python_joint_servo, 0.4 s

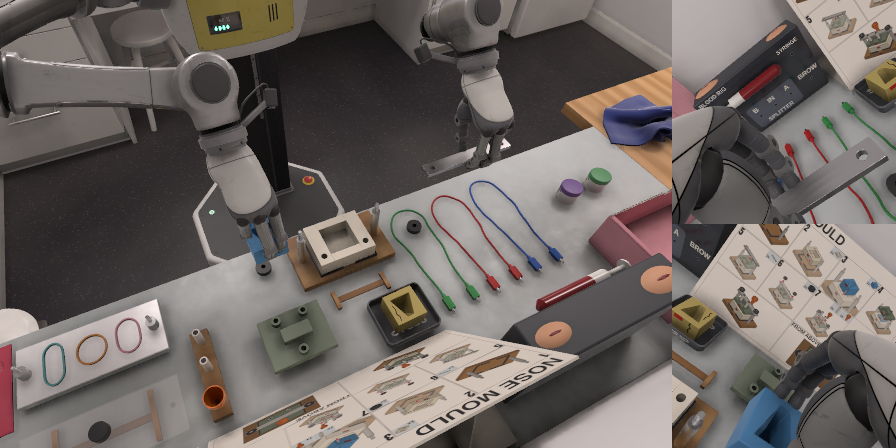R joints 86 62 -89 131 49 -74 96, 601 -133 159, 0 0 -100, 100 3 0, 51, tips 13 17 134, 25 84 135, 7 84 136, -11 46 60. L joints 79 80 -86 134 49 -64 85, 590 264 159, 0 0 -100, -100 0 0, 19, tips 16 -32 133, 26 -67 135, 7 -67 135, -11 -47 60. Torso joints 679. Base. Camera 1002 -201 716, -53 26 -81, 42 91 1
right.servo_j([1.507, 1.078, -1.557, 2.291, 0.854, -1.287, 1.681])
right.gripper.move(0.051)
right.move_thumb(0.013, 0.017, 0.134)
right.move_index(0.025, 0.084, 0.135)
right.move_middle(0.007, 0.084, 0.136)
right.move_ring(-0.011, 0.046, 0.060)
left.servo_j([1.376, 1.405, -1.510, 2.343, 0.850, -1.121, 1.481])
left.gripper.move(0.019)
left.move_thumb(0.016, -0.032, 0.133)
left.move_index(0.026, -0.067, 0.135)
left.move_middle(0.007, -0.067, 0.135)
left.move_ring(-0.011, -0.047, 0.060)
torso.move(0.679)
base.move(0.000, 0.000, 0.000)

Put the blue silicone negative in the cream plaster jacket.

right.servo_j([1.587, 0.824, -1.546, 2.214, 0.912, -1.414, 1.825])
right.gripper.move(0.036)
right.move_thumb(0.014, 0.031, 0.132)
right.move_index(0.025, 0.077, 0.135)
right.move_middle(0.007, 0.076, 0.134)
right.move_ring(-0.012, 0.047, 0.060)
left.servo_j([1.376, 1.406, -1.509, 2.345, 0.850, -1.121, 1.481])
left.gripper.move(0.004)
left.move_thumb(0.013, -0.045, 0.129)
left.move_index(0.025, -0.061, 0.133)
left.move_middle(0.006, -0.061, 0.133)
left.move_ring(-0.011, -0.046, 0.060)
